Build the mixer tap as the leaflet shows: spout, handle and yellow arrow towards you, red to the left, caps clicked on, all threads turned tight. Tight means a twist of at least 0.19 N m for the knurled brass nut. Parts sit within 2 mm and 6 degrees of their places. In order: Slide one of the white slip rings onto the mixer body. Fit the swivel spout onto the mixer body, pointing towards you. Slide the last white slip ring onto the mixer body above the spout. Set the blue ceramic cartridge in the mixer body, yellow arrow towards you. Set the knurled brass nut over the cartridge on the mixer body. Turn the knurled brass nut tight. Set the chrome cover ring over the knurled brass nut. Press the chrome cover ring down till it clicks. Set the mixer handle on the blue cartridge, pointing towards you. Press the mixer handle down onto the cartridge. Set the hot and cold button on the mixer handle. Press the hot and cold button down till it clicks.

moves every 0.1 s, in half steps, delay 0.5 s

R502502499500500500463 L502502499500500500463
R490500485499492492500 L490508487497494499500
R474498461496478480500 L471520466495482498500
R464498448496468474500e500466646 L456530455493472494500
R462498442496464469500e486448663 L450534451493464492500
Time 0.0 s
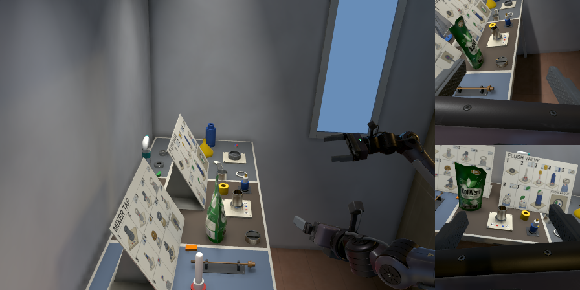C524 R613637564401515503499475597110e722667515 L573641448483534592596529507110e636585335

R461498440497462467500 L451534448490458491500
R459496437500464468500 L453534448491454488500
R455494432502464467500e425402636 L456530449492452486500
R458492433503468471500e432386620 L463526450492454486500
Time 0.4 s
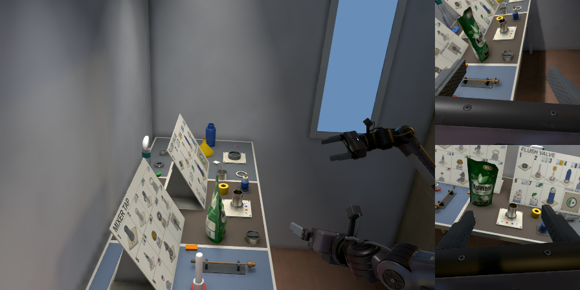C524 R609637558403525492486478597083e721666524 L568643443475537590595527515103e637584335

R464494441504474477500e437398584 L471520455493458488500
R466494442501478482500e428422551 L477518460496460489500
R459492437502480484500e405448525 L478518457497456486500
R451490427502480484500e387458509 L478520451498450484500
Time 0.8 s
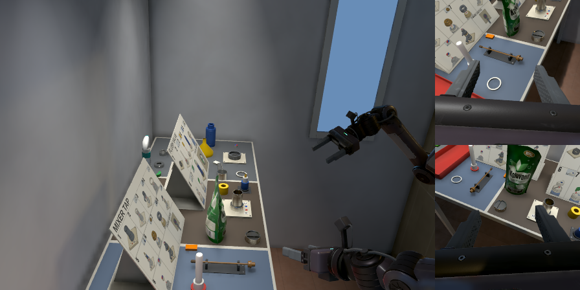C524 R599636544419547466455486588073e712653558 L557651432451545575587522544073e639581335

R448490418503482486500e388452500 L477518442500444483500
R449490417504484490500e397448492 L480516439503442481500
R458492426503488492500e415452487 L486514439505442481500
R465494441502492495500e436460487 L489514440506444483500
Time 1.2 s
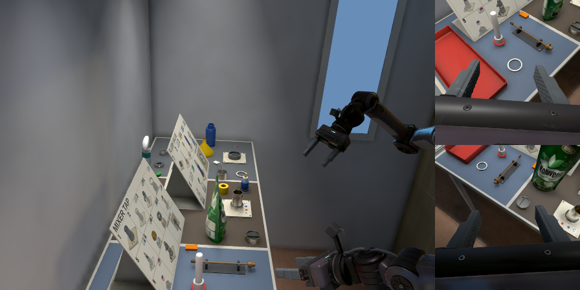C524 R590635531436562454438494578073e697631578 L550655422435554554570516569073e639581335

R477496464501496497500e459474489 L489512446506450487500
R492498486500498500500e483490494 L488512455506460489500
R501500497 L492510469506474493500
L499506487501488497500
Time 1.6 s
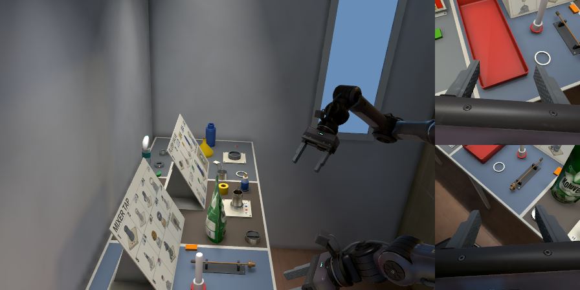C524 R578632514449569449428499570073e673621578 L545659409427564524537507593073e638584335

hold
L503500501500500500500
hold
hold
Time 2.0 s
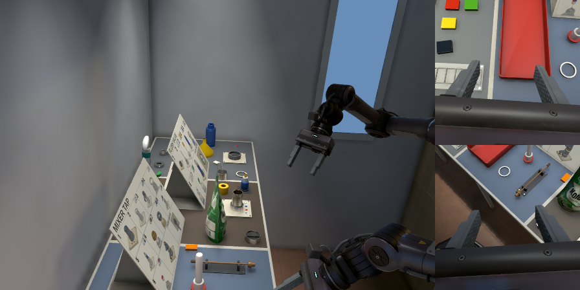C524 R574632507453571448426500568073e664615576 L542661398429570503504500600073e633590335

hold
hold
R505502502 L503502503
hold
L504502500
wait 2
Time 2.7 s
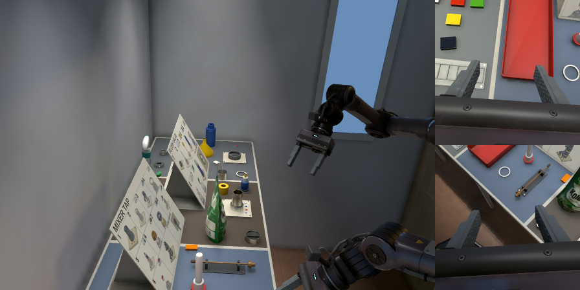C524 R574632507452571448426500567073e664615576 L542662397429571501501500600073e633591335

hold
B501497501
B504491503
B507484505
